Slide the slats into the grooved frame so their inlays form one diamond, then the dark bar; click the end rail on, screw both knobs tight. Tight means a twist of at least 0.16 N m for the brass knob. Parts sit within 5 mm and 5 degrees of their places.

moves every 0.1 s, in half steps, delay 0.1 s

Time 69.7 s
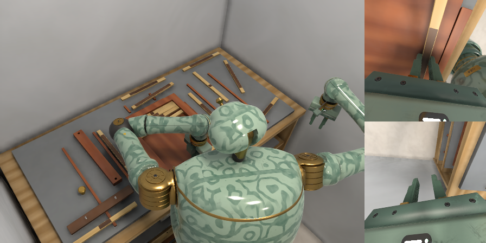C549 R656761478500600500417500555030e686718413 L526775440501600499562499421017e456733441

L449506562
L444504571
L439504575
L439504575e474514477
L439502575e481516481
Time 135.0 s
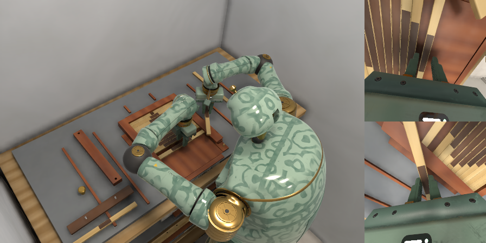C549 R539762492500600500400500501017e598724531 L513768456501600500562499421030e476710395

R496500460500540500500 L446468428502500499500
R496500460500540500500 L434488412
R497500461500538500500e468496495 L433498408
R497500461500538500500 L434500409499500498500
R497500461499540498500 L434500409e471518389
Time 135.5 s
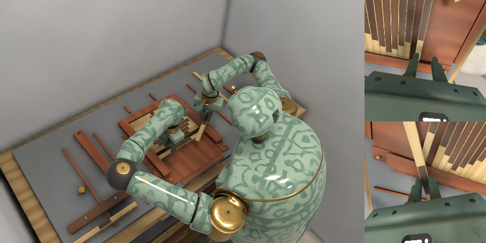C549 R538763481500600500407500536017e590721531 L499760438502600501562500421030e466705374

R497500461499540498500 L433500408499502498500
R497500461498538501500 L431500406
R497500461498538501500 L433500408500500500500
R497500464500538500500 L434502407502500499500
R497500471500530500500 L433502408
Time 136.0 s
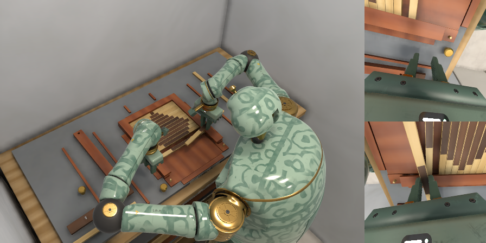C549 R537763471500600500426500567017e581718529 L482759415503600502561500421030e462709344

R499500480500520500500 L431500409
R500500490 L434500409499500498500
L434500409
L433500408500500500500
L434498409500502500500
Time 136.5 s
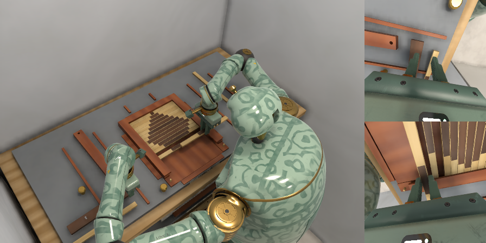C549 R537763467500600500438500578017e576715527 L466760393504600503561500421030e468713318

R503498500 L439498416
L446500428500500500500
L460500448
L475500466
L490498485
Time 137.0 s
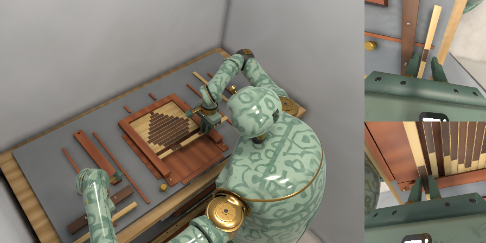C549 R537763467500600500437500578017e576715527 L449760371505600504561500421030e476716304

hold
hold
R500500500500502500500 L500500500
hold
hold
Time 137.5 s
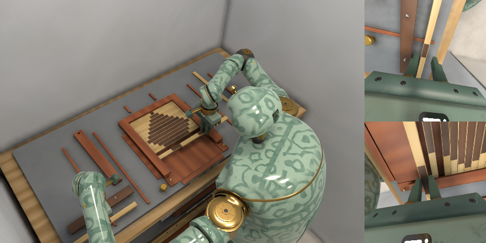C549 R537763467500600500438500578017e576715527 L447760369504600504561500421030e477716303

R499500486 L502508499
R496502470 L502522499502500499500
R489506445 L502540499
R484510420 L502552499
R480510403497498500500e401502442 L502550499
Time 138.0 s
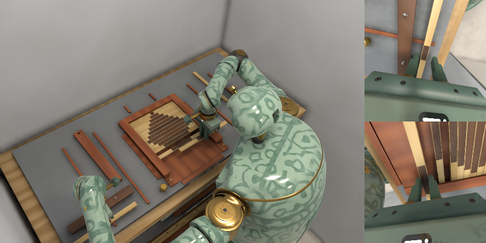C549 R535764458500600500438500579017e569714524 L447766369505600504561500421030e477717303

R479512396e400506432 L500542497502502499500
R484516407e417508433 L502534499
R486518429e440512446 L500524500500500500483
R493528459e468526467 L501512502
R497538484
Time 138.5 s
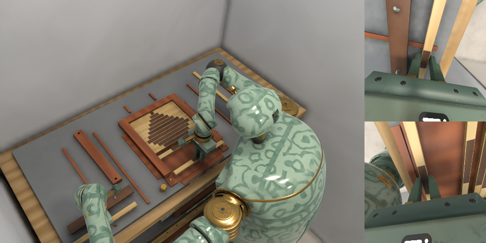C549 R530769436500600500437500578017e546715508 L447775368506600504560500420017e478720302

R494536502
R490528513
R485514520 L503502500500500500495
R480506529 L503500500
R472506538 L500490500
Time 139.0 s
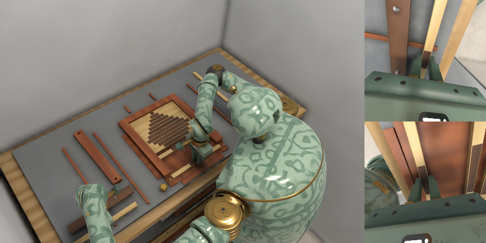C549 R528775437500600499437501578017e546722508 L447775368506600505560500420017e478721302

R464504548 L501474502
R456502557e527516524 L504444505
R454502561e529516523 L512426511
R462500552e521510516 L534436532498500501500
R475500536501500502510 L560460554
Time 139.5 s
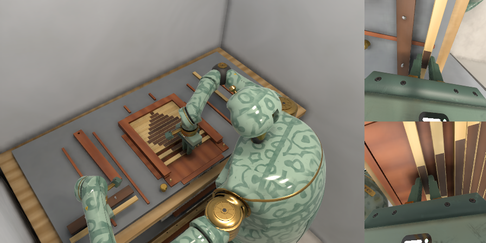C549 R517775450501600499437501578017e553724514 L449764370505600505560500420017e477718303

R487500519501500502504 L574484569498498501500
L579496575498498501500
L580502576
R502496499500500500500 L582504575498500501500
R502486499 L582504575
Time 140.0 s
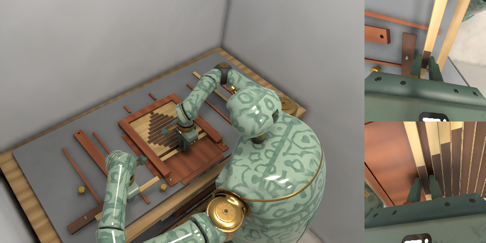C549 R515775454500600499437501578021e555725515 L467761387503600503561500421017e470715314

R503472500500500500509 L582504575500500503500
R504448505500502500500 L582504575
R507432515500508500500 L580504576
R516444539500520500500 L580504576500498500500
R525468562500530500500 L581504574498498501500
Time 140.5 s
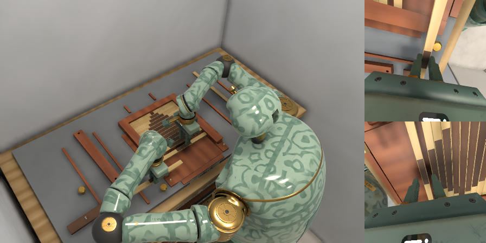C549 R516764456500600499441501580030e555716516 L490762408501600501561500421017e462711339

R529488577500536500500e568496540 L575502570
R529496580500538500500e576502539 L565502561500500500500
R528500575500536500500e572502531 L545502543501500502500
R528500575502536499500 L530500527
R529500577502538499500 L516500513
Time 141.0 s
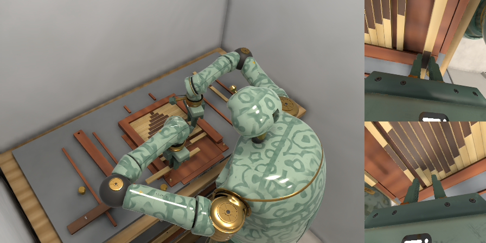C549 R523761476500600499470501595030e574713526 L506763424500600500562500421017e463707365

R528498578500538500500
R528500578500536500500
R528500578502536499500
R528500578502538499500
R528498575502538499500
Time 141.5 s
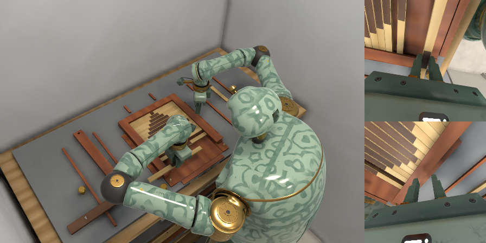C549 R530761497500600499504501600030e593713531 L507763425500600500562500421017e464707367

R528498575502536499500
R528500578500536500500
R528500578500536500500
R529500577502538499500
R528498575503538500500
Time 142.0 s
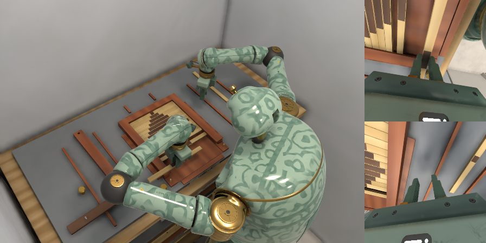C549 R537761518500600499537501593030e608714532 L507763425500600500562500421017e464707367

R526500577503536500500
R528500578500536500500
R528500578500536500500
R528498575503536500500
R526498569503534500500
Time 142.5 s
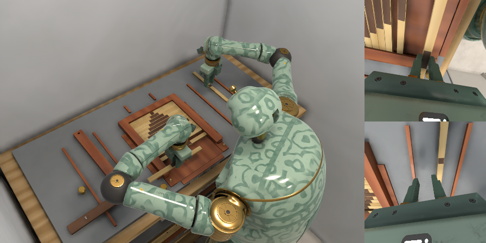C549 R544762539500600499566501575030e616714531 L507763425500600500562500421017e464707367

R520500553500526500500
R512500534500516500500
R507498515502508499500
R503498503
hold
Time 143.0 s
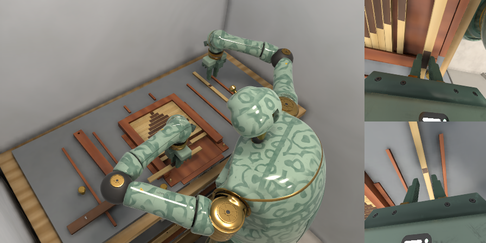C549 R548762549500600500578500562030e618715530 L507763425500600500562500421017e464707367

hold
hold
R500508500 L511500504
R500520500 L527504511
R498538501 L553510521499500498500
R498550501 L575514529
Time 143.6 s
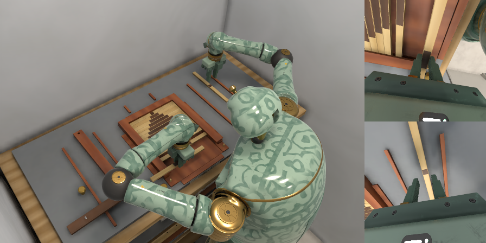C549 R548765549500600500578500562030e618715530 L511764426500600500562500421017e465706370

R498550501 L587516534
R500544500501498502500 L585518534
R502534499 L563526523500500497500
R502524499500500500483 L537534514
L515538506
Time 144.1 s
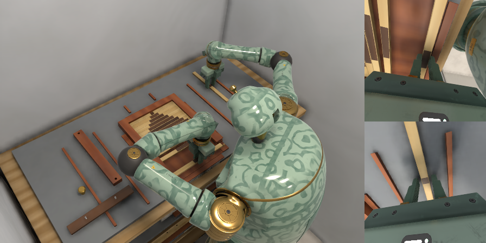C549 R548777550500600500578500563030e618719530 L530770434501600499562499421017e473706390

R499502498 L501538504
L489526512
L481510521e499520498
R500500500500500500495 L474508529e496520498
L471508534
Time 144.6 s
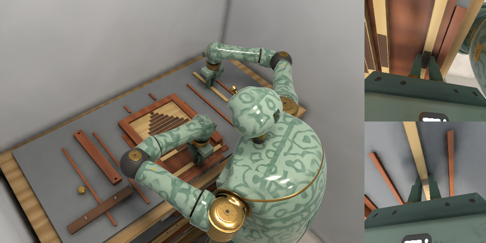C549 R548777550500600500578500563017e618719530 L529775438502600499562498421017e473713392

R500488500 L461506544
R500474500 L455502555
R500448497500498500500 L463498546501498502505
R500428487501494502500 L476496530501500502510
R498436466500482500500 L489496514501500502504
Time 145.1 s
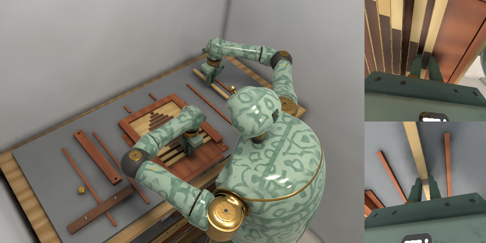C549 R548770549500600500577500563017e618718530 L520776449502600499562498422028e474715393

R494456445500472500500
R491478435499466498500
R490492431499462498500 L502496499
R490500431500462500500 L502486499
R491502432500464500500 L500470497500500500527
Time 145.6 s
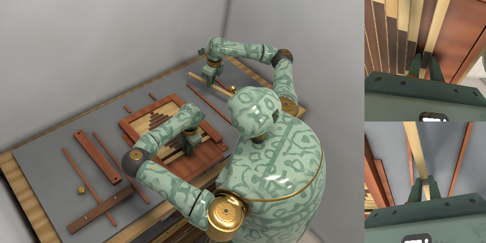C549 R546762534500600501556499583017e618715530 L519775450501600499562499422021e474715394

R493502431499464498500 L492444491
R492500429499464498500 L479426484
R490500431498462501500e484492503 L454442460502500499500
R491500432498462501500 L430470436
R490500431500464500500 L415490425502500499500e454510396
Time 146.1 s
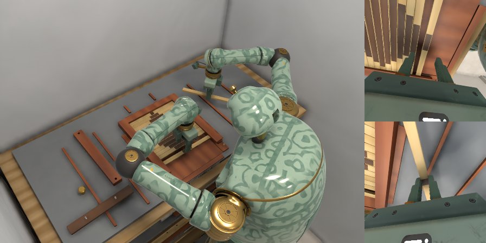C549 R543762516500600501525500597017e615715531 L512762444502600500562499422048e472706387

R490500431500464500500 L414496423502500499500e461520392
R491500432499464498500 L414498423
R491500432499464498500 L413498421499500498500
R491500432500464500500 L413500421500500497500
R491500432498462501500 L411500423
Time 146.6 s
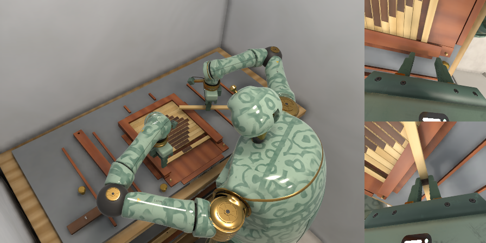C549 R541763498500600501492499600017e606714532 L489760424503600502562499422048e462709359

R493500431498462501500 L414498423
R493500431500464500500 L414498423500500500500
R491500432500464500500 L414498423
R491500432499464498500 L413498421500500500500
R491500432499464498500 L414498423502500499500
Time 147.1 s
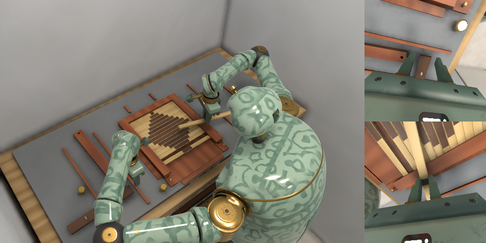C549 R539763482500600501462499592017e592713531 L468760406504600503562500422048e464713333

R492500437500466500500 L414498426
R494500451498472501500 L419496429
R496500467498482501500 L430498436500500500500
R500500484 L451498455
R501498494500498500500 L469498471
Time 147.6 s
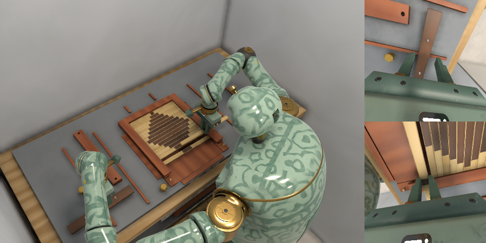C549 R537763467500600500439500579017e578713528 L447760387506600505562500422048e468716318

L486498489
hold
L500500500
hold
R500500497 L502500499
R498502488 L502508499
R494504471e468506490 L502520499
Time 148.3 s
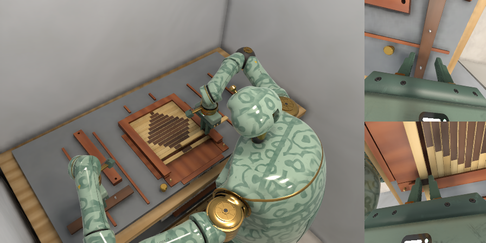C549 R537763467500600500438500578017e577713527 L442760383505600504562500422048e469716316

R489506445e439504475 L500538500
R484508420 L499552498502500499500
R482510401497498500500 L499552498
R481512394497498500500 L500542497
R484516407e415506430 L503532500
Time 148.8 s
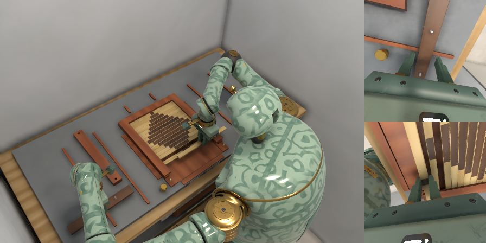C549 R534765453500600500438500578017e559712518 L442769383506600505562500422048e470721315

R486520429e439516444 L503524500500500500478
R491530458e466528468 L501512502
R497538484
R494534502
R490526513
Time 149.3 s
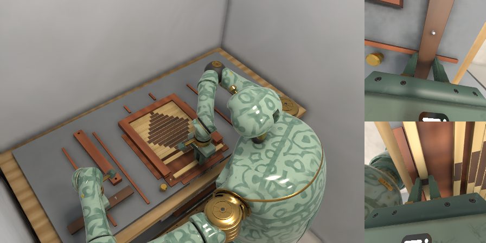C549 R530771435500600500437500578017e545717506 L442775383506600505562500422035e470723315

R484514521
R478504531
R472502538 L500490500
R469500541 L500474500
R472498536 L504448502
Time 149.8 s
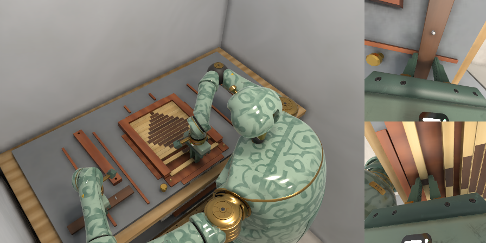C549 R525775440500600499437501578017e549720510 L442775383506600505562500422035e470723315

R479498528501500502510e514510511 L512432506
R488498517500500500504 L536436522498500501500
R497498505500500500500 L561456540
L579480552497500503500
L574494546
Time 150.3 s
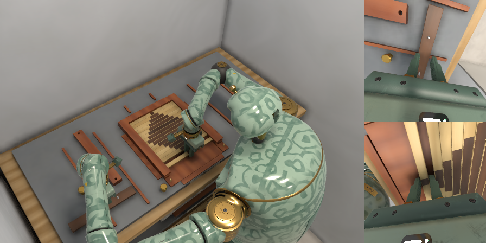C549 R521775446500600499437501578021e552722513 L447762386505600504562500422026e469716317

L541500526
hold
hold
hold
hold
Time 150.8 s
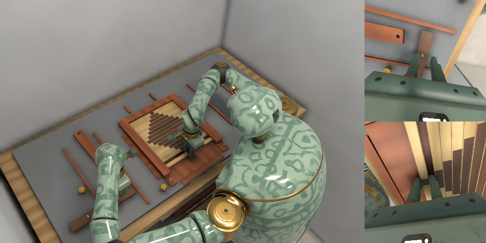C549 R521775446500600499437501578021e552722513 L458760393504600503562500422026e467715321

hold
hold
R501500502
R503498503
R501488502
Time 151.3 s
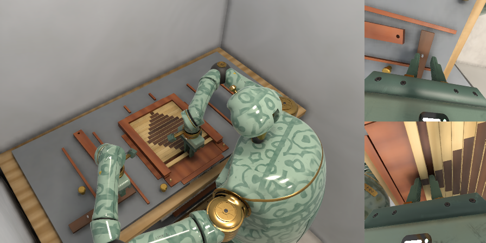C549 R521775446500600499437501578021e552722513 L458760393504600503562500422026e467715321

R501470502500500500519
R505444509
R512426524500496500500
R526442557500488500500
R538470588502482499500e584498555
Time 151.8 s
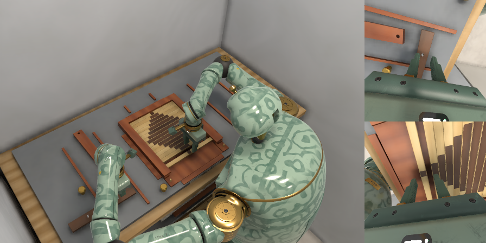C549 R522765449500600499436501577040e554713515 L458760393505600503562500422026e467715321

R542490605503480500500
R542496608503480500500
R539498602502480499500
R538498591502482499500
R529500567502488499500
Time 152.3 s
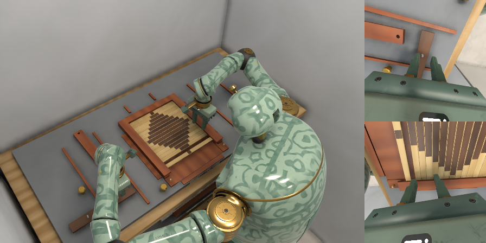C549 R530760472499600500425500566040e580715528 L458760394505600503562500422026e467715321

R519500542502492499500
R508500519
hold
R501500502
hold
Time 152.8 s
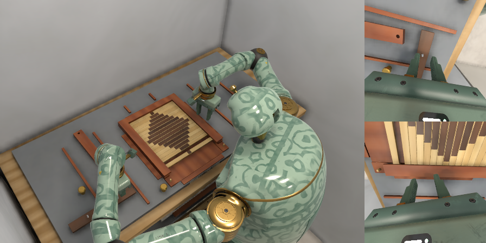C549 R536760485500600500420500560040e591716531 L458760393505600503562500422026e467715321

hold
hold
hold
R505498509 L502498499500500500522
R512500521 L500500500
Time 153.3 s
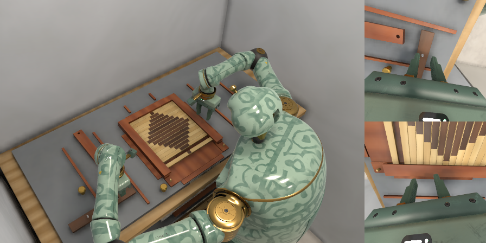C549 R536760485500600500420500560040e591716531 L458760394504600503562500422026e467715321

R522500539 L493506495498500501500
R528500550 L481516487497500503500
R524500542 L464530475497502505500
R517500527 L453540468497502505500
R507500512 L459544472497502505500
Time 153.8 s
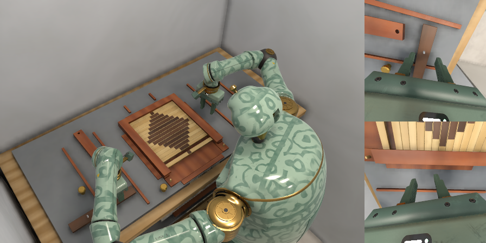C549 R541760495500600500420500560040e602717532 L454764391503600502562500421048e467717320

L473542483
R501498502 L488536492
L497530497
L502516499
hold
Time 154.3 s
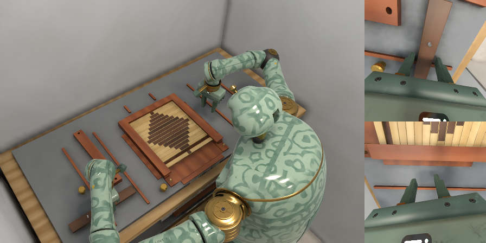C549 R541760496500600500420500560040e604717532 L448775387500600500561500421048e469722318

hold
L502500499500500500478
hold
hold
hold
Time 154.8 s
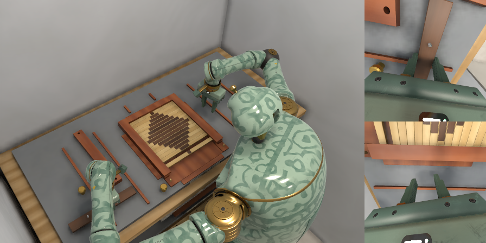C549 R541760496500600500420500560040e604717532 L448775387500600500561500421035e469723318

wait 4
L500496500
L500486500
L501472502
L505448503
L513428507
L540436524
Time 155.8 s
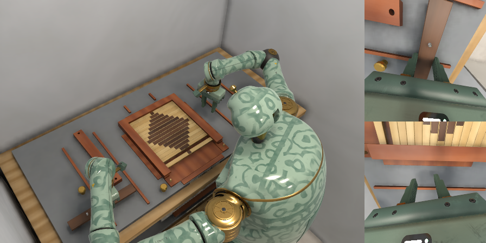C549 R541760496500600500420500560040e604717532 L448769387500600500561500421035e468720318

L569460544
L587484556498500501500
L591498558500498500500
L592504559
L592504559
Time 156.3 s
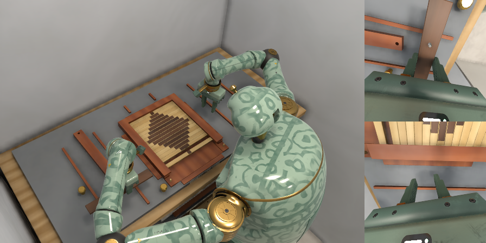C549 R541760497500600500420500560040e604717532 L465760398499600500562500421035e465713327

L592504559
L595506559
L595506559
L592504559
L585504554
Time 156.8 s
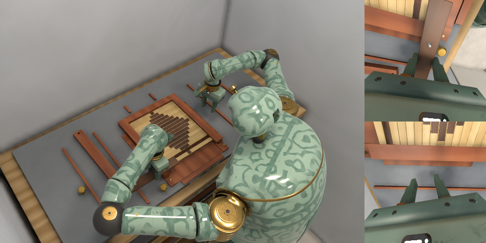C549 R541760496500600500420500560040e604717532 L490762414500600500562500421035e462710348

L575504547
L555502535
L533500522
L516500510
hold
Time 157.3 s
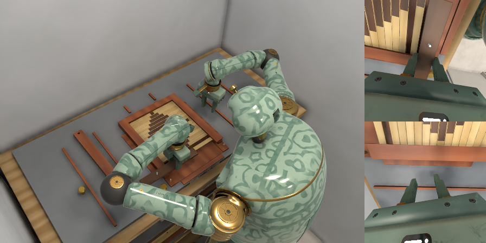C549 R541760497500600500420500560040e604717532 L507763425500600500562500421035e464707367

hold
hold
L511500504
L523502509
L545506520
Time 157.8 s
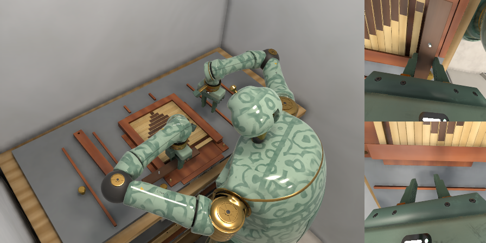C549 R541760496500600500420500560040e604717532 L508763425500600500562500421035e464707368

L565510529e520504566
L582512537
L586514539
L573516533500500497500
L556520524
